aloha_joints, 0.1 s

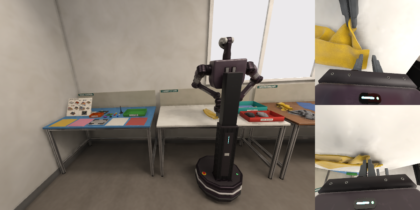R joints 55 46 -124 85 -5 21 21, 316 -116 856, -7 72 -69, -97 -21 -13, 3. L joints 57 4 -124 94 -48 -43 -79, 238 -39 863, 15 -10 -98, -95 -29 -12, 26. Torso joints 945. Base. Camera -1311 560 1512, 95 10 -29, 9 -99 -6
[1.000, 0.073, -2.161, 1.640, -0.833, -0.758, -1.385, 0.24, 0.960, 0.811, -2.166, 1.488, -0.084, 0.375, 0.362, 0.03, 0.945, 0.000, 0.000, 0.000]

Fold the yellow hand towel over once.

[0.973, 0.015, -2.134, 1.592, -0.964, -0.782, -1.327, 0.24, 1.005, 0.753, -2.192, 1.423, -0.159, 0.469, 0.328, 0.00, 0.945, 0.000, 0.000, 0.000]
